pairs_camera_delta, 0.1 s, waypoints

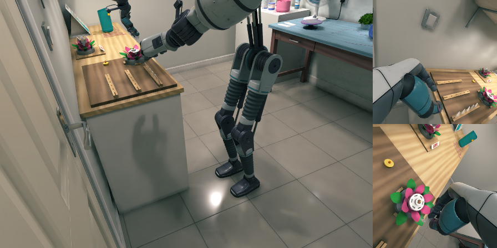R -317 -568 1578, 53 73 42, -37 -25 89, 0, tips 22 47 153, 34 64 155, 9 66 154. L -124 -285 1008, -6 2 100, 95 -30 6, 16, tips 22 -32 153, 23 -83 155, 9 -55 92. Base. Camera 1398, -7 -83 -56

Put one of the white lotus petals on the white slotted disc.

R: position x=-2 y=-6 z=+10 rotation rx=+1.2 ry=+7.0 rz=+5.7 thumb thumb_x=+1 thumb_y=+5 thumb_z=-1 index index_x=-1 index_y=-3 index_z=-1 middle middle_x=+0 middle_y=-3 middle_z=-1 | L: position x=+0 y=+0 z=+1 rotation rx=+0.3 ry=+0.0 rz=+0.1 grip=+1 thumb thumb_x=+0 thumb_y=+0 thumb_z=+0 index index_x=+0 index_y=+0 index_z=+1 middle middle_x=+0 middle_y=+0 middle_z=+0 | base forward=+0 left=+0 turn_left=+0.0
